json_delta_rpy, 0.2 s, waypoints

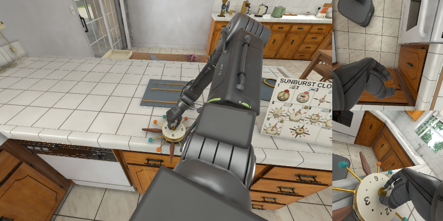R 274 -493 69, 1 0 -100, 58 81 1, 12, tips 14 22 103, 16 56 105, 6 37 53, -8 36 47, -18 35 43. L 383 714 170, 28 85 -44, 16 41 90, 21, tips 10 -18 104, 17 -47 105, 0 -56 107, -8 -34 51, -18 -31 46. Base. Head -62 43. Camera 92 -73 605, 35 -64 -68, -88 -47 0

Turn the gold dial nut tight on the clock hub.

{"right": {"position": {"x": -2.0, "y": -0.5, "z": -0.5}, "rotation": {"roll": -0.1, "pitch": 0.5, "yaw": 19.5}, "grip": 0.17, "thumb": {"thumb_x": -1.0, "thumb_y": -2.0, "thumb_z": 1.0}, "index": {"index_x": -1.0, "index_y": 1.0, "index_z": 0.0}, "middle": {"middle_x": 0.0, "middle_y": -1.0, "middle_z": 3.0}, "ring": {"ring_x": 0.0, "ring_y": -1.0, "ring_z": 2.0}, "little": {"little_x": 0.0, "little_y": -1.0, "little_z": 2.0}}, "left": {"position": {"x": -0.2, "y": 0.1, "z": 0.0}, "rotation": {"roll": -0.1, "pitch": 0.0, "yaw": 0.0}, "thumb": {"thumb_x": 0.8, "thumb_y": -0.2, "thumb_z": -0.2}, "middle": {"middle_x": -0.1, "middle_y": -0.2, "middle_z": 0.1}, "ring": {"ring_x": -0.1, "ring_y": -0.2, "ring_z": 0.4}, "little": {"little_x": 0.8, "little_y": -0.8, "little_z": -0.2}}, "base": {"forward": 0.0, "left": 0.1, "turn_left": 0.0}}
